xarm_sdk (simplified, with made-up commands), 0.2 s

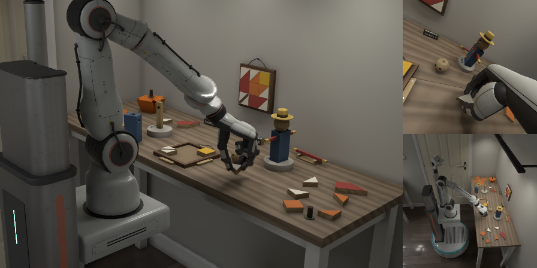R 486 -85 855, 2 0 -100, 91 -42 2, 21, tips 22 45 176, 33 86 178, 9 88 177, -14 57 86, -30 58 78. Base. Camera -748 -1154 1499, 67 67 -32, 71 -70 3
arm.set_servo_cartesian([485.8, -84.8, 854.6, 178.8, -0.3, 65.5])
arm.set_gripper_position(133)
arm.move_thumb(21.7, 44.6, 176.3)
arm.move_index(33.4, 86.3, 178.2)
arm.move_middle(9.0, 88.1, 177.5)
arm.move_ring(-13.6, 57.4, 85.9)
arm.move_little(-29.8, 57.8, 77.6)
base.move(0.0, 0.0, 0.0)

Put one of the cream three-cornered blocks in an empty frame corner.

arm.set_servo_cartesian([494.4, -49.7, 894.5, 175.2, -0.7, 73.0])
arm.set_gripper_position(41)
arm.move_thumb(22.7, 54.7, 174.1)
arm.move_index(32.4, 81.5, 176.9)
arm.move_middle(8.9, 83.1, 175.7)
arm.move_ring(-14.6, 58.4, 81.9)
arm.move_little(-29.8, 57.8, 74.6)
